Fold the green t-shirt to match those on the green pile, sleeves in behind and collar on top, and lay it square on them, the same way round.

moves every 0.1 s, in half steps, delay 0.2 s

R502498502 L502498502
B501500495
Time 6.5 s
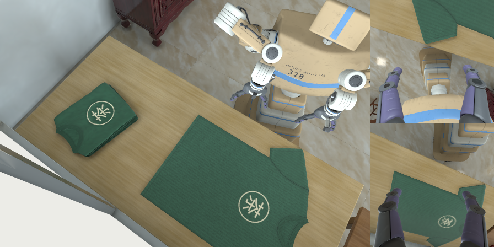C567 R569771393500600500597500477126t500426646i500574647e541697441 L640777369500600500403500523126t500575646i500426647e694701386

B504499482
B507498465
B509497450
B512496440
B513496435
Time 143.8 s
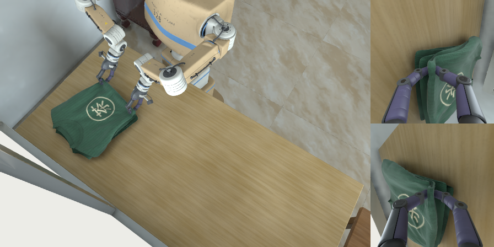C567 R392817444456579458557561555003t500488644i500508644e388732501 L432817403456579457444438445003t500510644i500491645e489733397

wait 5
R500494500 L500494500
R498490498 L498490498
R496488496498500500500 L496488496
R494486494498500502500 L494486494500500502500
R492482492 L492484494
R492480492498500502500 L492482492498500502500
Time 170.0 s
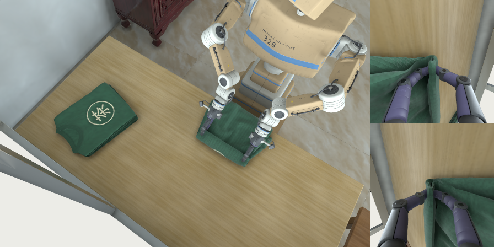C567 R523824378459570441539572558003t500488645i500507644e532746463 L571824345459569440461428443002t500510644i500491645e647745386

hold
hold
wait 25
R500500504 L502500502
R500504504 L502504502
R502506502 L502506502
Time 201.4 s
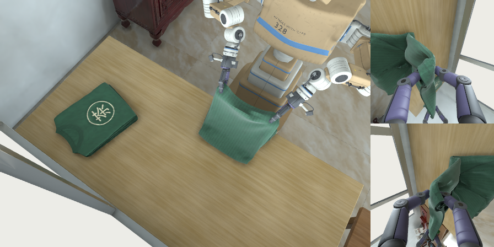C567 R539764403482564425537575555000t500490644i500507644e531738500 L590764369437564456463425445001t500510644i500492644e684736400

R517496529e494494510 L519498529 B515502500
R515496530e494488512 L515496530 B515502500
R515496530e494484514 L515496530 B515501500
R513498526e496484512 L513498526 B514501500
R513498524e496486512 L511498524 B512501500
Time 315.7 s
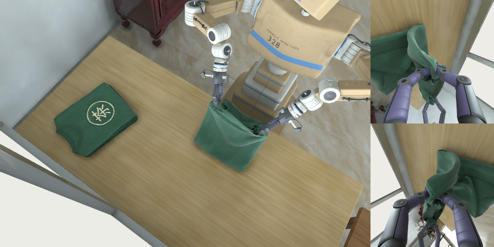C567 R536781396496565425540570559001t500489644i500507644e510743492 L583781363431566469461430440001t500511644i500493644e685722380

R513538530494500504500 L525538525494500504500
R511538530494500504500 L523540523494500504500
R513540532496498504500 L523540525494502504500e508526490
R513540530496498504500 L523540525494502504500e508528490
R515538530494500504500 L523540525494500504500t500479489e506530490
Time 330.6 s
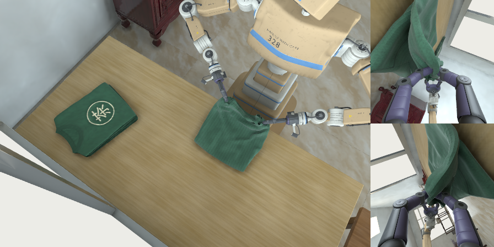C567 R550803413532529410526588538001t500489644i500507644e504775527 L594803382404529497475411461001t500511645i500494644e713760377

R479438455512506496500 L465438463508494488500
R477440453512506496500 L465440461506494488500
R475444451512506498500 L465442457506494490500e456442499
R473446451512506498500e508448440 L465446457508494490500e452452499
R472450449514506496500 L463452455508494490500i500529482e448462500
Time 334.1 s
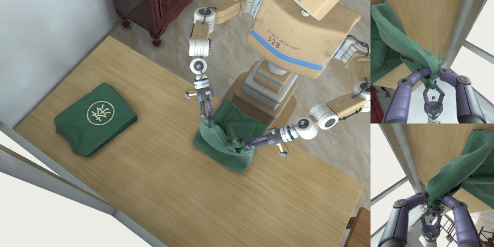C567 R525770369521558421542567561001t500489644i500507644e520739478 L563770343419558491459433438001t500511645i500493644e670730380

R525514539492496502500 L527514537496502506500
R529518543490496502500 L531518541496504508500
R531520545490496502500 L531520543494504508500
R531526545490496502500 L531524545494504508500
R531528545490494502500 L531530543494506510500
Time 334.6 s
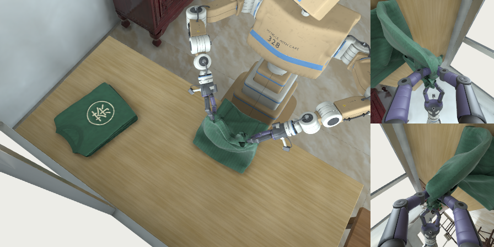C567 R530774377522553418540572557001t500489644i500507644e511747489 L569774351416553490462429441001t500511645i500493644e682732376

R529530543490494504500 L529532541494506510500
R527534541488494504500 L529534539494506510500
R525538539488494502500 L527536539494506510500
R523542537488492500500 L525542537496508510500
R523546535488492502500 L525546535496508510500
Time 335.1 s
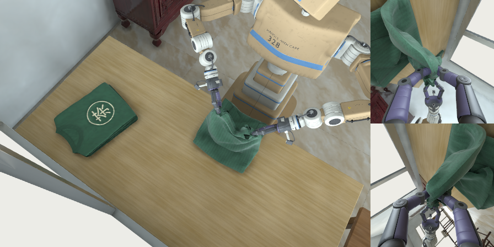C567 R538782388524546414535578552001t500489644i500507644e505757501 L576782362411546491466422447001t500511645i500493644e694740374

R521548533488492502500 L523548533494508510500
R519548533488492502500 L523548531494508510500e518540501
R519550535488492502500 L523550531494508510500
R519548535488492502500 L523548531494506512500
R519548535488492502500 L525548531494508512500
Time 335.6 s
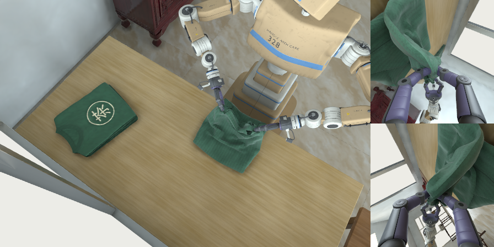C567 R544795397529537412531584545001t500489644i500507644e504769512 L583795371407537494469417454001t500511645i500494644e702751374

R521548535486492502500 L525548533492510512500
R519548535486490504500 L525548531492510512500
R517550537486488504500 L527550531492510514500
R513544534486490504500e509524522 L527544527492510512500
R511538532486490504500e509520518 L525538523492510512500
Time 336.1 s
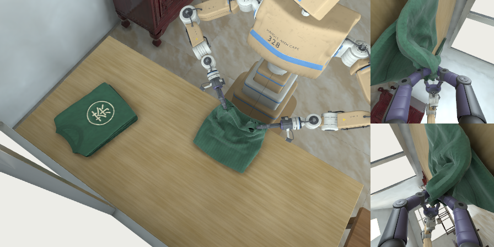C567 R549808406535528410526589538001t500489644i500507644e506780522 L589808379404528500475411462001t500511645i500494644e707764376

R505528528488490502500e508514514 L524528513494510510500
R499520524490490500500 L522520507496510508500
R493514518492492500500 L520512503498508506500
R494506514 L516506500498506504500
R498500508498498502500 L510502500
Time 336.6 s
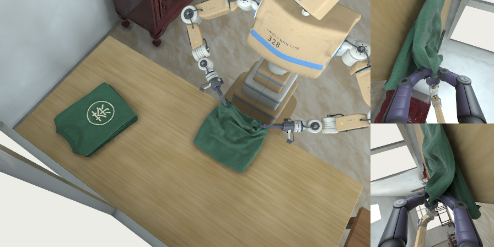C567 R551818414543518412521593529001t500489644i500507644e508784527 L595818383402518507480407470001t500511645i500494644e710772378

R500498504
L500498500500500502500
L500496500
hold
hold
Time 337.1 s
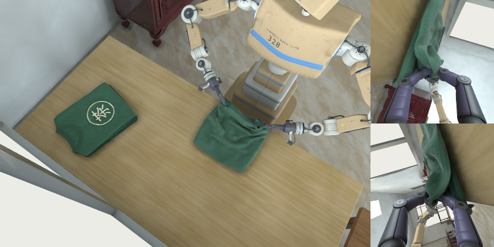C567 R550819415545517412519594528001t500489644i500507644e508784529 L597819383402516509482406471001t500511645i500494644e711773379

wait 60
R502496502 L502496504
R502494502t500516492i500478488 L502494504t500484492i500522487
R502494504t500504498i500494497 L502494502t500495498i500506497
R502494504t500493501i500509502 L502494502t500506501i500491502
R504494504t500489502i500515503 L502494504t500511501i500485502
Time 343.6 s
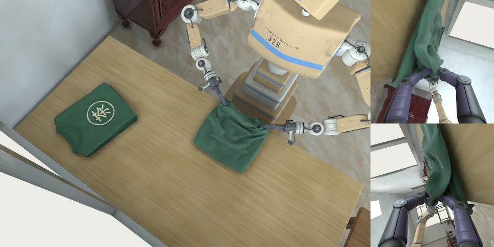C567 R550818416545517412519594528001t500489644i500507644e508784529 L597818384402516509482406471001t500511645i500494644e711773379

R502492504t500490502i500514503 L504492504t500509501i500487502
R502494504t500491501i500512501 Lt500509501i500487501
R502494502 L502494504i500493500
R502494502t500495500i500505500 L502494504t500506500i500494500
R502492504t500495500i500505500 L502494502t500505500i500495500
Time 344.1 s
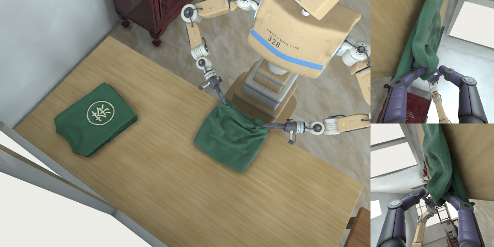C567 R550817416545517412519594528030t500476646i500523647e508784529 L598817384402516509482406471029t500523646i500478647e712772379

Rt500495500i500505500 L502492502t500505500i500495500
R504494506 L506492504t500504500i500496500
R499494518 L518494505
R495492532t500498500i500503500 L532494507t500502500i500497500
R488492550i500502500 L550492510i500498500
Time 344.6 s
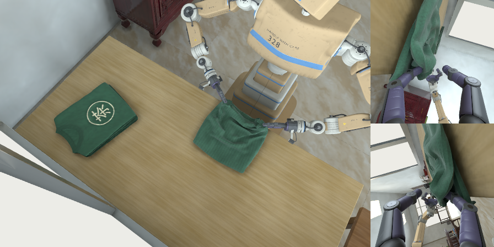C567 R551816417545517412519594528043t500470646i500529646e508783530 L599816385402516509482406471043t500530646i500471647e713771379

R486490558t500498500i500502500 L558488510500500498500t500502500i500498500
R491484544506504500500 L544486507502494494500
R497482520512510498500 L520484505504490488500
R500482504516516498500 L504482502506486484500e510474500
R502480500520518499500i500501500 L500478502509482482500i500499500
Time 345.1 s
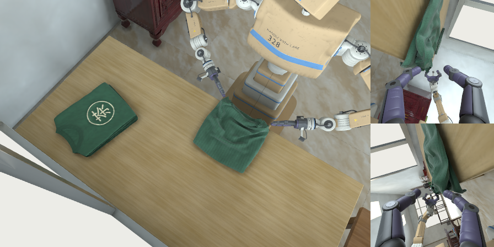C567 R548814428542520412520593530047t500468646i500532646e507778541 L610814386402519506480407469048t500533646i500468646e724768383

R502478500520518501500 L498478502509482482500
R502478500520518501500 L498478500507482480500
R500476496522520501500 L498476500507480480500
R500474496522520501500t500499500 L496474498509480480500
R500474494520518501500 L494474496509482480500
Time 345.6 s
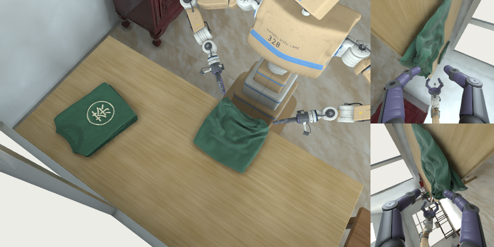C567 R547810428528535411527586543048t500468646i500532646e506773542 L610810386407536493470414459049t500533646i500468646e726761383

R498472492520518499500 L494472494507482480500
R496474490520518499500 L494472494507482482500
R494474490518516501500 L492474492506484484500
R496480492514512500500 L494480492504488488500
R496486496510508500500 L496486496504492490500
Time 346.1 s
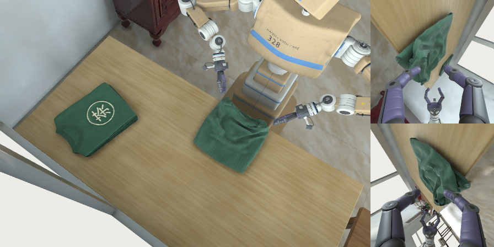C567 R546804426513551415536577552049t500467646i500532646e503767531 L608803384416551481465423447049t500533646i500468646e720752379

R498492498506504500500 L498492500
L500496502500498498500
hold
hold
B499500500
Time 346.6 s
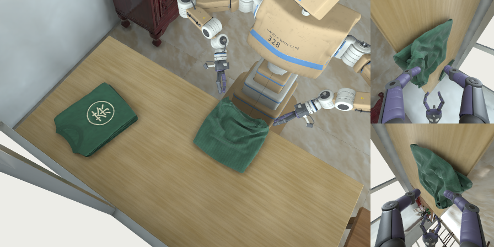C567 R545801424509556418538574555049t500467646i500532646e502762523 L607801382420556477463426444049t500533646i500468646e714744378

B491500500
B477500500
L504494506 B462500500
B451500501
B444500501
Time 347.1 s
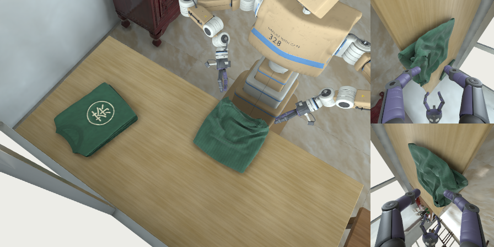C567 R548802429509557418538574555049t500467646i500532646e504762527 L611802387421557478463426444049t500533646i500468646e716744381

B445501501
B450501500
B462500500
R498500498 B476500500
hold
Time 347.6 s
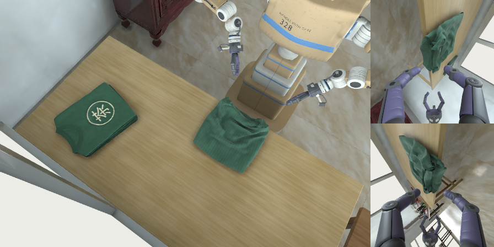C567 R565801452509556418538574555049t500467646i500532646e520762549 L627801410421556477464426444049t500533646i500468646e732744403

hold
hold
hold
hold
hold
